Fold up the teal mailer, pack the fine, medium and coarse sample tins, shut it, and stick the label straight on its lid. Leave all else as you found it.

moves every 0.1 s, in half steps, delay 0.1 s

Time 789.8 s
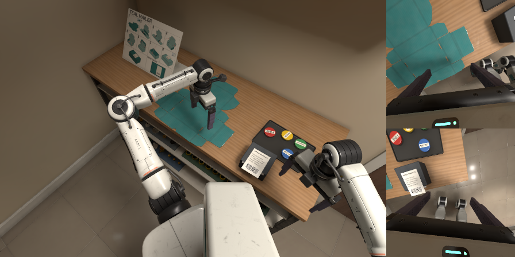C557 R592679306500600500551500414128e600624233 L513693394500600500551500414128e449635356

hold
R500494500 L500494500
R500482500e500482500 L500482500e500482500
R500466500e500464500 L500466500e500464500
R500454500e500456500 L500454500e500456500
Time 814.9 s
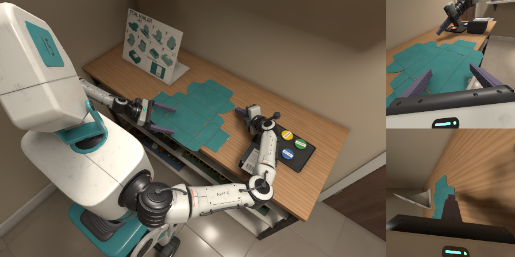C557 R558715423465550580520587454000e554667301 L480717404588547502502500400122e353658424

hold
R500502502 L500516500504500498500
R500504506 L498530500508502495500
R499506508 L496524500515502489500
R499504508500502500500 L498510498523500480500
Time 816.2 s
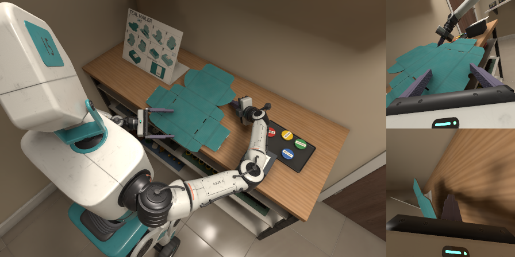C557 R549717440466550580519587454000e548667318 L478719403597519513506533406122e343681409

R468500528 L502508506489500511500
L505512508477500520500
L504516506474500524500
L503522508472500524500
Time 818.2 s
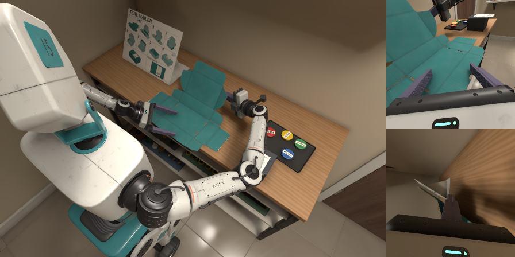C557 R534696435440531574520595476000e550669314 L480722405589546500500500400122e353663423

R443498428485472487500
R443524428481482479500
R445544430478492473500e526466442
R447556435480498473500
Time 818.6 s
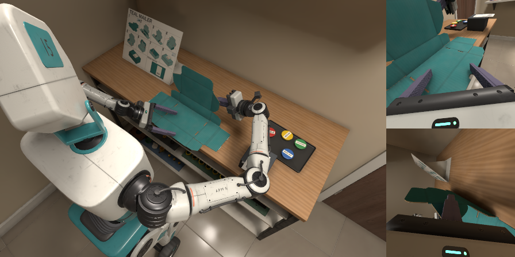C557 R522697418434546559536589470000e555663303 L480722405589546500500500400122e353663423

R452560441482500473500
R461562451480500475500
R474554468481500481500
R509518507489498491500
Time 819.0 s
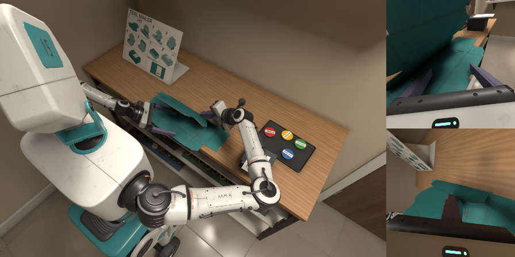C557 R512709406446566552552575459000e557658297 L480722405589546500501500400122e353663423

R541488541496494496500
R564490558498494500500
R570504557500494502500
R573522547e480506558
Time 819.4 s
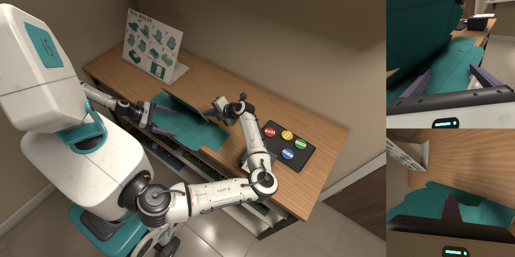C557 R521707414445569548555572458000e554659309 L480722405589546500501500400122e353663423

R574538531500498498500
R564540500497498486500
R548540473494500476500
R530524476497502482500
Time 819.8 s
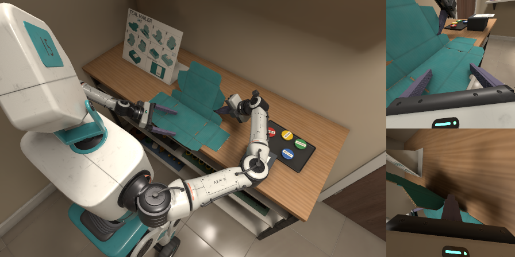C557 R536715417449573545560568458000e553659313 L480722405589546500501500400122e353663423

hold
R502502502500500498500
R500502502
hold
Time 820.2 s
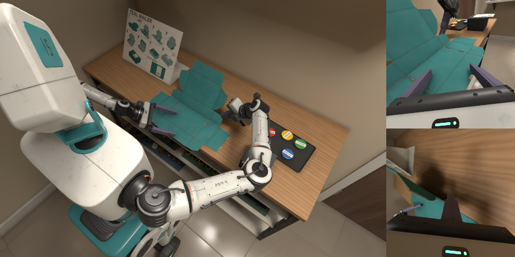C557 R538717414453576545564564458000e553658311 L480722405589546500501500400122e353663423

hold
hold
R500504504
R500504506
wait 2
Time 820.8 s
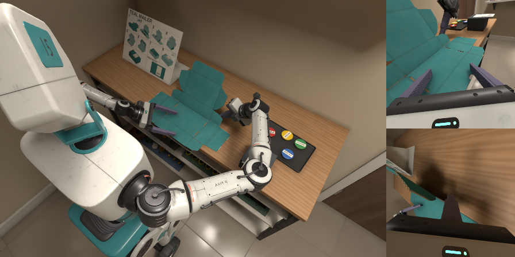C557 R538717415453576545564564458000e553659312 L480722405589546500501500400122e353663423

hold
R482510475495502490500
R465516450493502482500
R454510447499500488500
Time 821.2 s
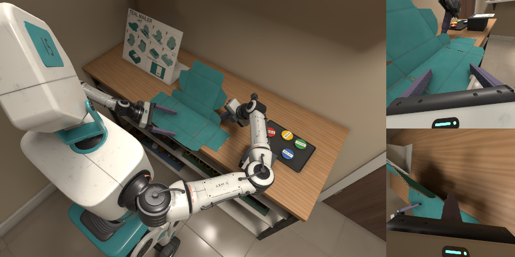C557 R534719409459580544568558455000e556657306 L480722405589546500500500400122e353663423

R451502461506498498500e514490447
R447500482510498505500
R440498498513498509500
R445500514513496511500
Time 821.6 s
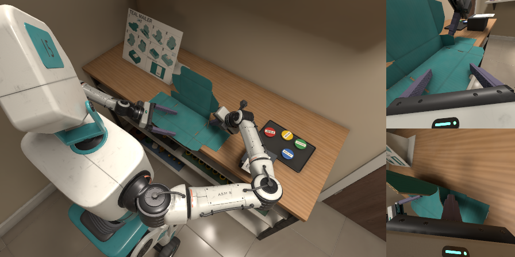C557 R522718404458576550567563460000e558657297 L480722405589546500500500400122e353663423

R456504527513496509500
R467508540513496507500
R475510546508498503500
R489514543506500500500
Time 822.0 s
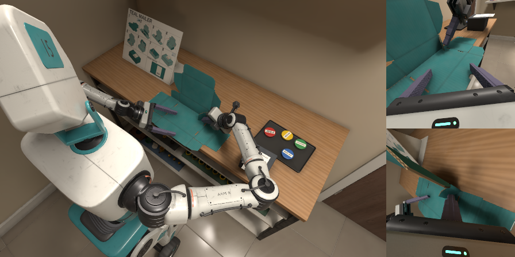C557 R514719411453570555565569468000e556661301 L480722405589546501501500400122e353663423

R492508533504500496500 L494532500
R478482507495502488500 L494508498
R463458484489506483500 L494484498
R473466482 L498478498
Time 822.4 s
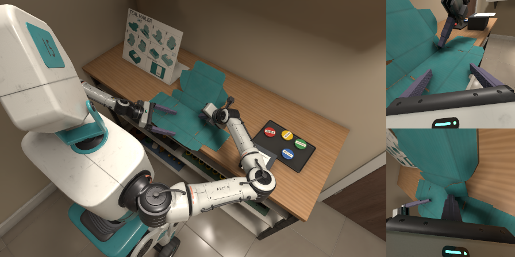C557 R509716414460574554569563465000e556656305 L479721405587549500502497400122e353660424

R491490491498502496500 Le496498498
Le487524489
R500502502 Le485532485
Le485532485
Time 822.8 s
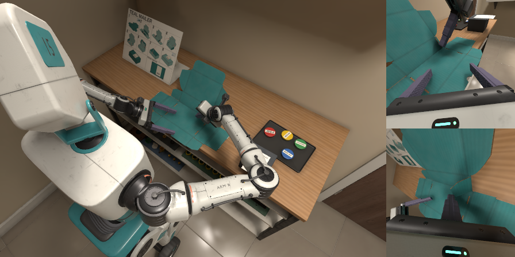C557 R508714412462576553570561463000e556654305 L480719405587550499502496400122e352663422

Le487530485
Le487532483
Le487534481
Le489536481
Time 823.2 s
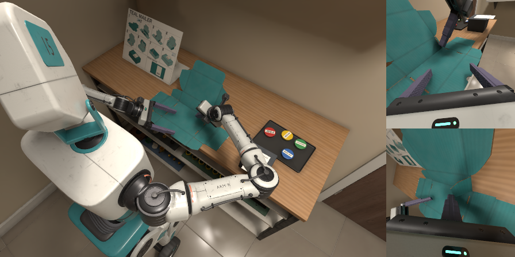C557 R508714412462576553570561464000e556654305 L480719405586550499502496400122e349669418

Le489538479
Le490538477
Le492538474
Le492542472
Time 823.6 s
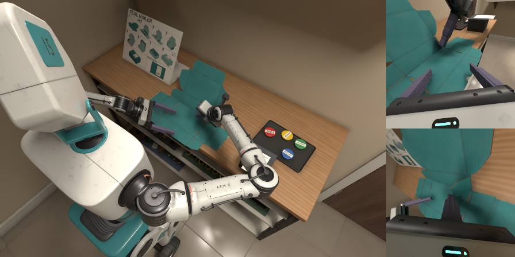C557 R508714412462576553570561464000e556654305 L480719405587550499502496400122e347678413

R498500500 L500500502500500500460e494542470
R487478491493502492500 L495490512493504509460e504508496
R471448480487504483500 L490476529483506521460
R450450471484506477500e493436539 L491478541478508526500
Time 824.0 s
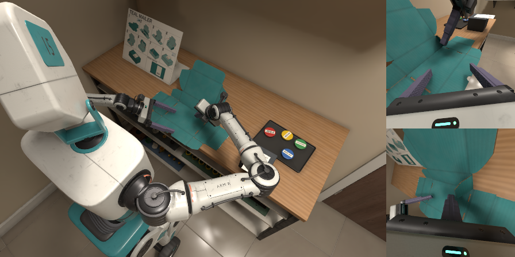C557 R505708410467580550573555460000e556649307 L479717408582556494500490401109e348679413

R434474466482508475500e482440553 L495492544476508528460
R425494465482508477500e472452564 L501500548476508528460
R421506465485508479500 L505506550476510528460
R419510465485508479500 L506508552476510528460
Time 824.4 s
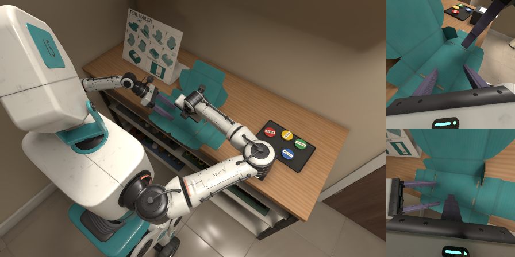C557 R489706403486590541579535450000e550638321 L478716419568570477497471404082e359675421

R419512465484506477500 L506510552476508528460
R421522463484506477500 L505514546480506525460
R425532465482508477500 L505518538485506521460
R438550466482508477500 L502526524491504513460
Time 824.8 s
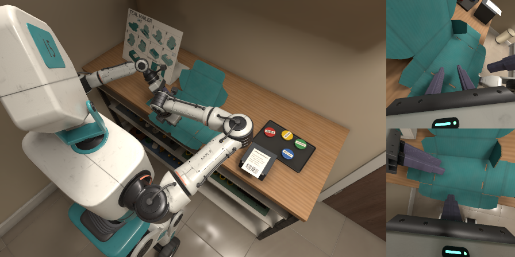C557 R472710395505595530580514442000e534633341 L480719429552576461498456410042e375673425

R452566469484508477500 L499532510496500504460
R468550478489504485500e437514546 L498536502500498502469
R487520491 L500540498
L500538498
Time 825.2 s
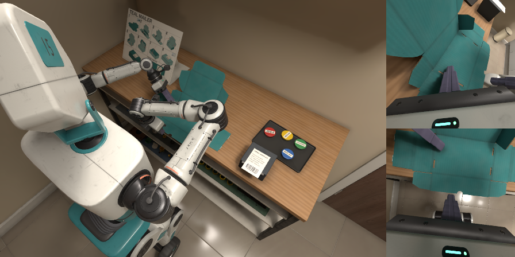C557 R464720390518596522579499439000e521635351 L480723430552576460498454411000e378674425

hold
hold
hold
hold
hold
